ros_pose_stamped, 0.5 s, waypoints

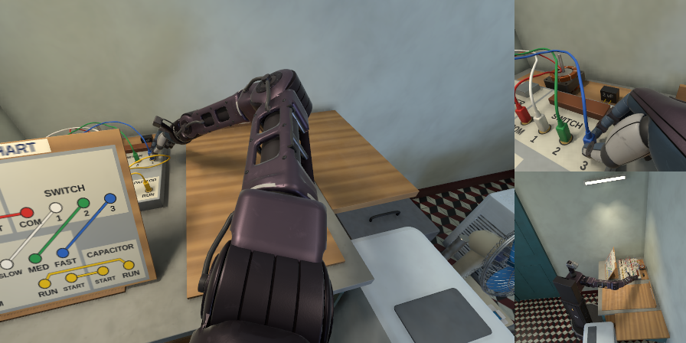R 466 -579 60, 59 38 -72, 52 -85 -2, 3, tips 15 28 105, 14 48 105, 6 38 53, -8 36 47, -18 35 43. Base. Head -80 42. Camera 64 -86 484, 13 -73 -67, -98 -17 0
pose: {position: {x: 0.4655, y: -0.5786, z: 0.0595}, orientation: {x: -0.892, y: -0.249, z: -0.360, w: 0.110}}
gripper: {position: 0.0029}
thumb: {thumb_x: 0.0149, thumb_y: 0.0276, thumb_z: 0.1052}
index: {index_x: 0.0144, index_y: 0.0480, index_z: 0.1054}
middle: {middle_x: 0.0058, middle_y: 0.0381, middle_z: 0.0525}
ring: {ring_x: -0.0081, ring_y: 0.0358, ring_z: 0.0468}
little: {little_x: -0.0183, little_y: 0.0350, little_z: 0.0427}
base: {forward: 0.0000, left: 0.0000, turn_left: 0.000}
head: {pan: -1.396, tilt: 0.734}

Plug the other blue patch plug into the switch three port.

pose: {position: {x: 0.4385, y: -0.5983, z: 0.0963}, orientation: {x: -0.893, y: -0.250, z: -0.359, w: 0.110}}
gripper: {position: 0.0131}
thumb: {thumb_x: 0.0131, thumb_y: 0.0215, thumb_z: 0.1041}
index: {index_x: 0.0132, index_y: 0.0571, index_z: 0.1044}
middle: {middle_x: 0.0058, middle_y: 0.0369, middle_z: 0.0591}
ring: {ring_x: -0.0081, ring_y: 0.0337, ring_z: 0.0533}
little: {little_x: -0.0173, little_y: 0.0328, little_z: 0.0481}
base: {forward: 0.0000, left: -0.0001, turn_left: 0.000}
